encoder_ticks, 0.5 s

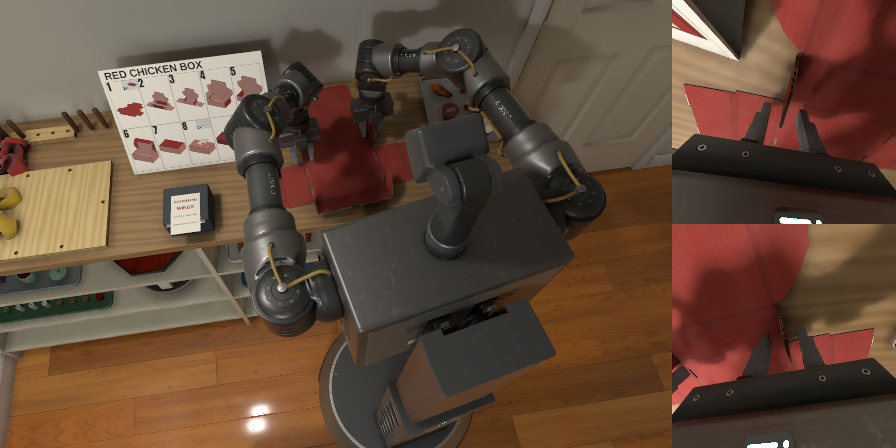R joints 92 2 -124 60 -62 21 -23, 611 -111 44, -6 0 -100, -9 -100 0, 36. L joints 90 -3 -127 52 -65 29 -37, 596 100 35, -16 1 -99, -9 -100 0, 36. Torso joints 804. Base. Camera -205 249 1226, 43 -13 -90, -33 -94 -3
3093,2069,634,2726,1344,2288,1781,36,3072,2016,605,2638,1307,2381,1627,36,804,0,0,2048

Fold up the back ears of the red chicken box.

3094,2071,635,2728,1344,2287,1782,0,3072,2016,605,2638,1307,2381,1627,36,804,0,0,2048
